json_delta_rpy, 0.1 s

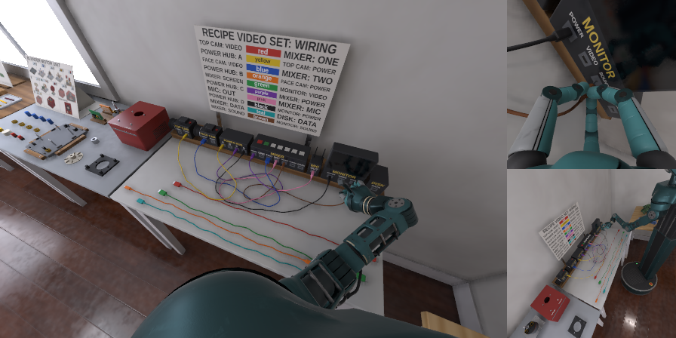R 393 -532 77, 69 -49 -54, -29 -86 41, 1, tips 0 -13 152, 1 0 146, -11 7 151. Base. Head -18 50. Camera 104 -24 704, 61 -20 -76, -30 -95 0

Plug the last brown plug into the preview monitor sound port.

{"arm": {"position": {"x": 1.7, "y": -1.6, "z": -0.1}, "grip": 0.00}}
